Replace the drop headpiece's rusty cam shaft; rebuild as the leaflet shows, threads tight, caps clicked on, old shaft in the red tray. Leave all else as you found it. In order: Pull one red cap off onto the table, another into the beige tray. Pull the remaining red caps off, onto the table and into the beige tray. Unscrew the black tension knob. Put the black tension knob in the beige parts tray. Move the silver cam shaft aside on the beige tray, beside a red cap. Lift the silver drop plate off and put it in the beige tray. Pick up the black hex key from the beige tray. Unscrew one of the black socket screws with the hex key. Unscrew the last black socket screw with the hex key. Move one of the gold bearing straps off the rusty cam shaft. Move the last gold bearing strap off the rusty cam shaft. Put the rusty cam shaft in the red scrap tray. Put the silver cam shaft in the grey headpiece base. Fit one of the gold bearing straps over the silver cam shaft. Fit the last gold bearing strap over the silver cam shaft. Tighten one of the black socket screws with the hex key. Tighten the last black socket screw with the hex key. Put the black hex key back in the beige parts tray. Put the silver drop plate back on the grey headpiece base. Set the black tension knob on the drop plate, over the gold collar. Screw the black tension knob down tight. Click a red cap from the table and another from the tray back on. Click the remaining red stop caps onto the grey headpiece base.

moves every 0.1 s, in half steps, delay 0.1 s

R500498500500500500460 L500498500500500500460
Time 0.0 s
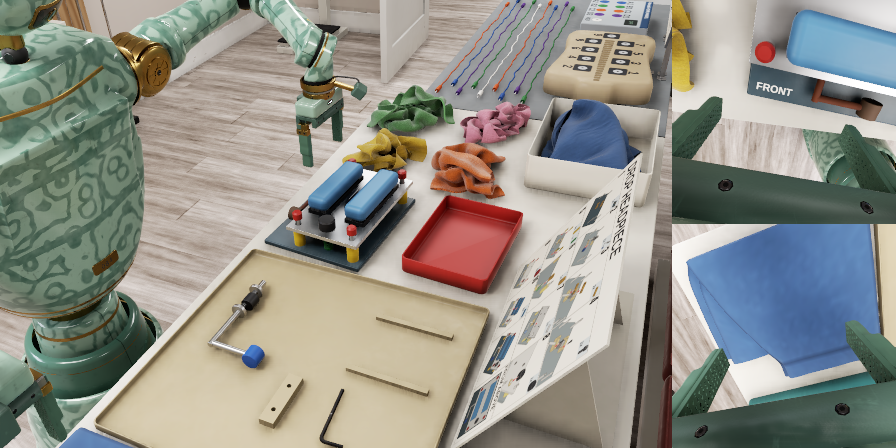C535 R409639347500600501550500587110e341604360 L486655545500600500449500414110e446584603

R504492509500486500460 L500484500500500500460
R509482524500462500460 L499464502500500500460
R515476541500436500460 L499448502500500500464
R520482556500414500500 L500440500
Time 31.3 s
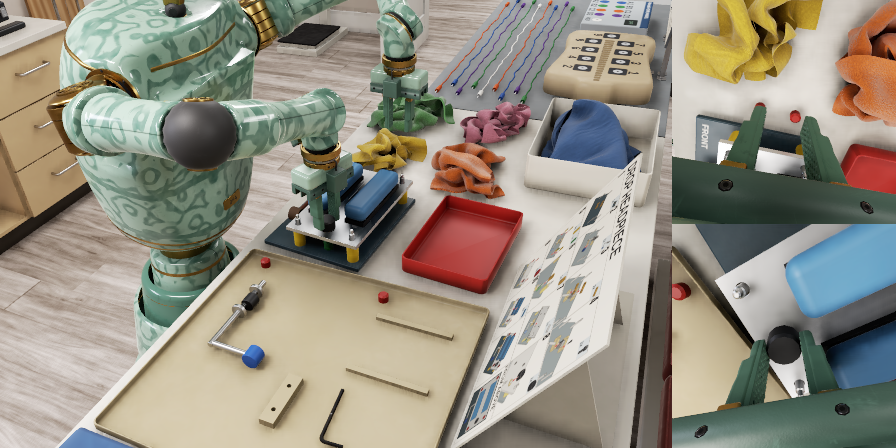C535 R486665493500600500551500586030e452585434 L526651559500600500587500450034e515587631

R502498501500442500500
R500498500501480498500
hold
hold
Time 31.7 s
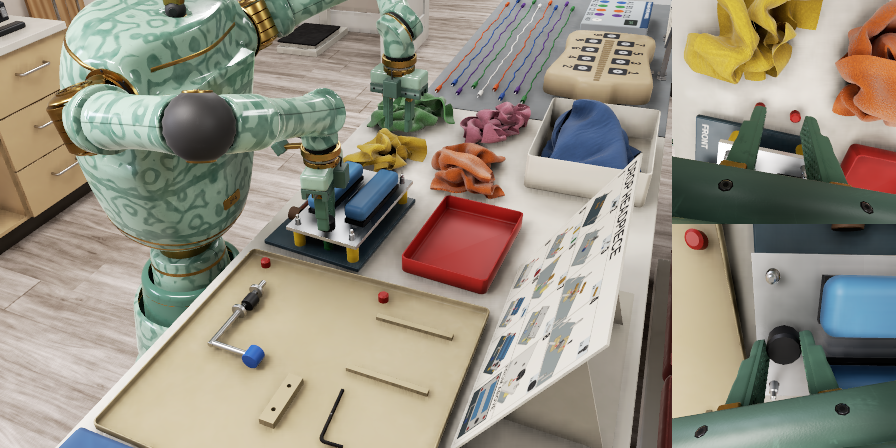C535 R486665493500600500527500596030e451584434 L526651560500600500587500450034e515587631

hold
hold
R502496501
hold
hold
R500500500500500500500
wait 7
R500500500500500500510
R500498500500500500506
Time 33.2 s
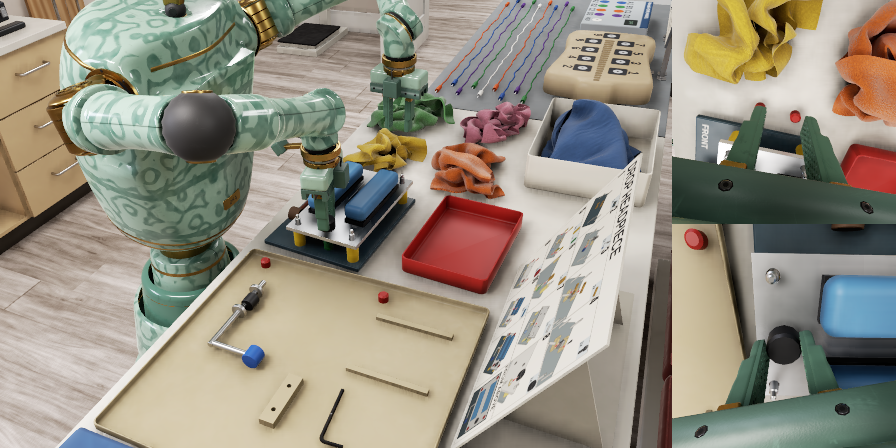C535 R486665493500600500527500596031e451584434 L526651559500600500587500450034e515587631

R502496501500504500500
R501490503500540500500
R499484502500584500500
R497484501500610500500
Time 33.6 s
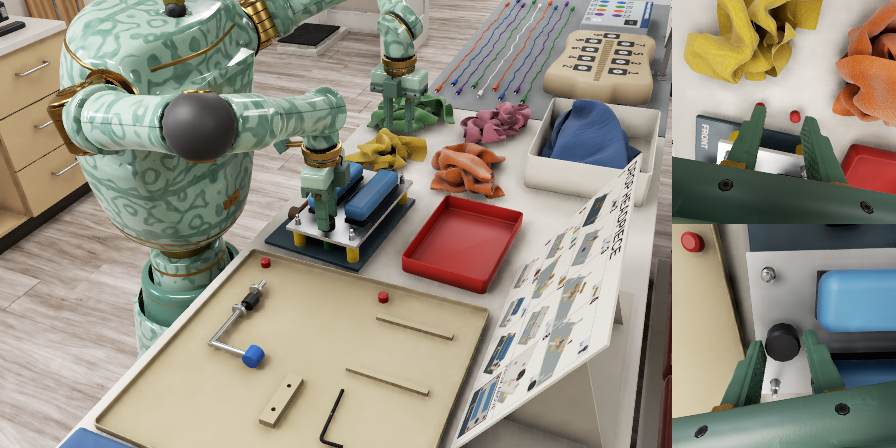C535 R487663493500600500546500589036e451584434 L526651560500600500587500450034e515587631

R498488499500618500500
R498494499500620500500
R500498500501618498500
R499500502501618498500
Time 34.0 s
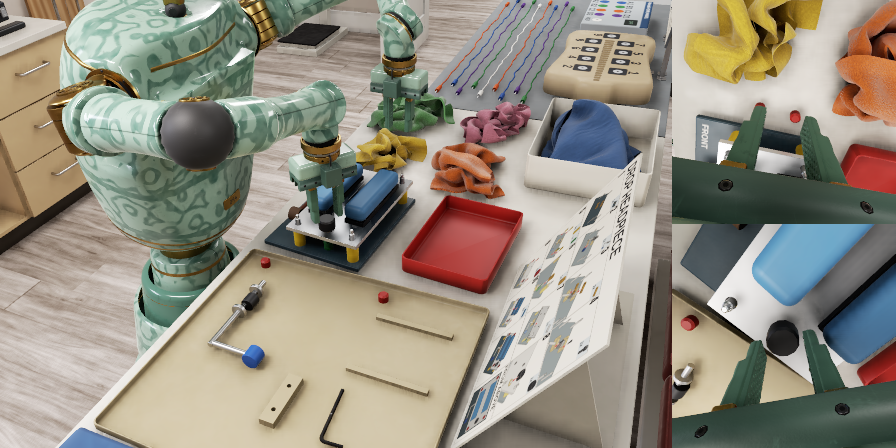C535 R486661493500600500597500523036e451588432 L526651559500600500587500450034e515587631

R499500502500618500500
R500498500500618500500
R500500500500618500500
R497500501501618498500
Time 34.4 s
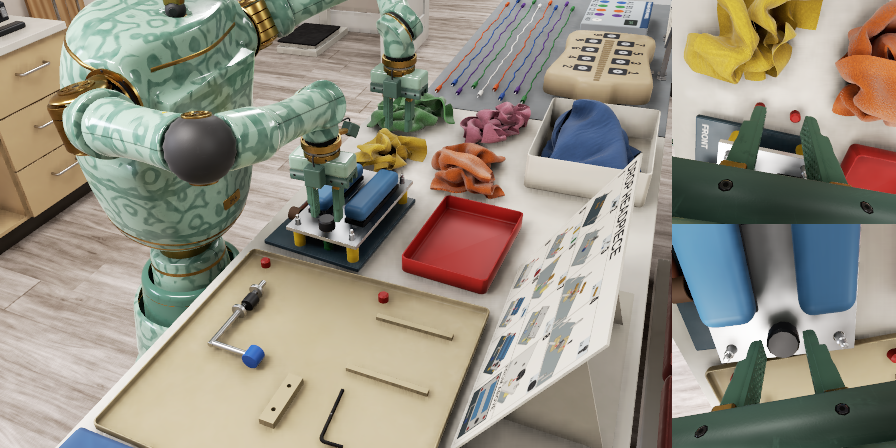C535 R487661493500600500580500440036e451593431 L526651560500600500587500450034e515587631

R497500501501618498500
R498500499500616500500
R500500500500618500500
R500498500500618500500
